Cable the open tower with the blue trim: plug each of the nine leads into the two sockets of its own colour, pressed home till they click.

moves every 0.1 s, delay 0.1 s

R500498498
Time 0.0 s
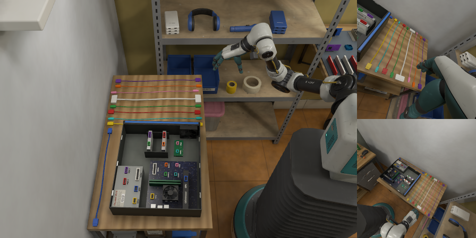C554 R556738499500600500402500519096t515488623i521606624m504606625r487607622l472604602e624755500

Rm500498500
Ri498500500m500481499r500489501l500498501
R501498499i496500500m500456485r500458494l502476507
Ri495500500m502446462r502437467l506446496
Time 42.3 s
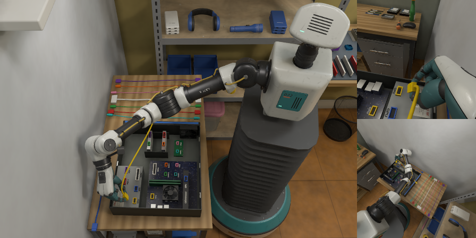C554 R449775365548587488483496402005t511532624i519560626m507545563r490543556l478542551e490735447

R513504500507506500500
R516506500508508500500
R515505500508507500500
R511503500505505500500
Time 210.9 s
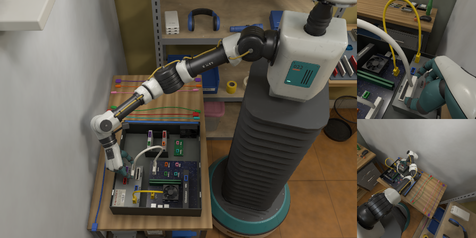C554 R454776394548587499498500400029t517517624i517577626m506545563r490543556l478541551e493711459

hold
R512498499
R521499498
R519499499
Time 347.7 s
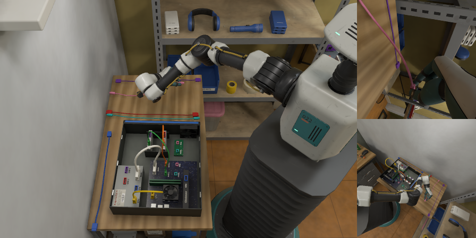C554 R500774513584555506492500600001t514536625i516558626m507545564r490542557l478542552e529698484

hold
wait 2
B501507496
B502520490
B503535482
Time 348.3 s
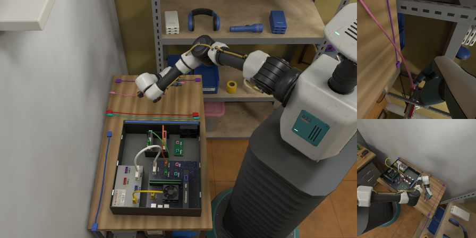C554 R501775513584554505493501600001t514536625i516558626m507545564r490542557l478542552e530698483

B505547476
B507556471
R505492497 B507562468
R503494498 B507564467
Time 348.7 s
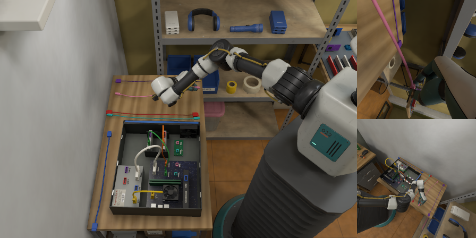C554 R524774504584554500500500600001t514536625i516558626m507545564r490542557l478542552e547697475

B508563467
R500499500 B507557470
B506548474
R498501501 B504537480
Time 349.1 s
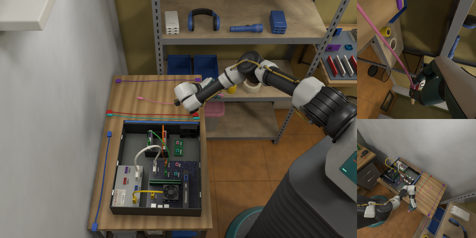C554 R550773491583555492509500600001t514536625i516558626m507545564r490542557l478542552e570698460

B502523487
B500510495
hold
hold
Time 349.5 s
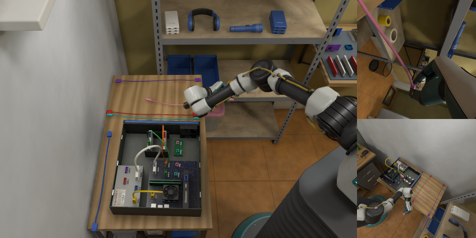C554 R559774487583555490512500599001t514536625i516558626m507545564r490542557l478542552e581700452

hold
hold
hold
hold
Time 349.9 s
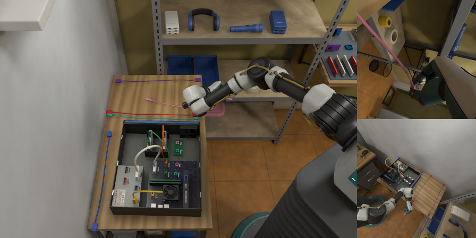C554 R558774488583554489512500599001t514536625i516558626m507545564r490542557l478542552e581699453

hold
hold
R500498498
R496500492500497501500
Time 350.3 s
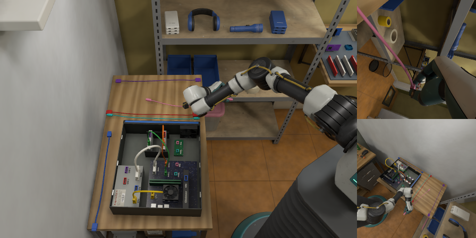C554 R558774487583555490512500599001t514536625i516558626m507545564r490542557l478542552e581699453

R490502485499493503500
R482504476498488505500
R476505470498485507500
R472506464497483509500
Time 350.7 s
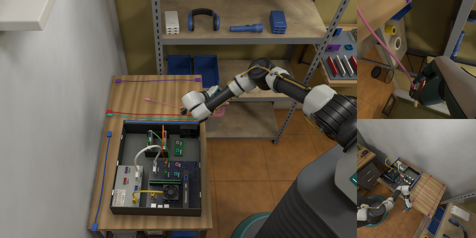C554 R552776481581558499500502600001t514536625i516558626m507545564r490542557l478542552e581699453

R470505460497482511500
R470501458497483512500
R470498457497484512500i501491497
R471495456496485513500t502511496i502490496
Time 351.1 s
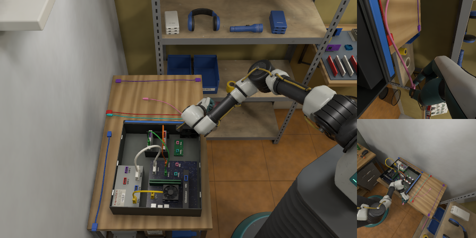C554 R540779466570570515475504597001t514536625i516558626m507545564r490542557l478542552e581701452

R473493456496485513500i502490497
R474489456496486514500t501509497i501491497
R475488456495488515500t501509497i501490497
R476487456495490517500t501508498
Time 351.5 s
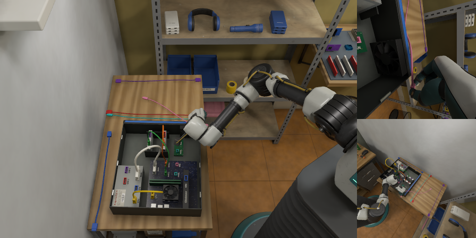C554 R528777448551583523455503589000t514537624i516559626m507545564r490542557l478542552e582705451

R478488458495494519500
R481493464494503522500t501509498i502489497
R483499470494511525500t501511496i502488496m500500499r500501499
R484503475494516525500t501509497i502491497
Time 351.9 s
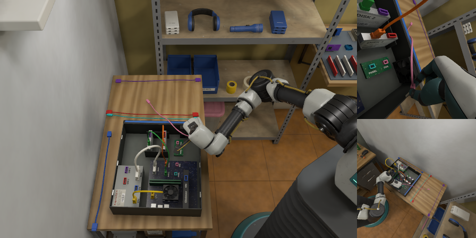C554 R518774432525595518452496588000t514536625i516559626m507545564r490542557l478542552e583710448

R486503476493517524500t501509497i501490497
R486501476493517524500m499500500
R487500475493518524500
R489498475493517522500m500500501r500500501
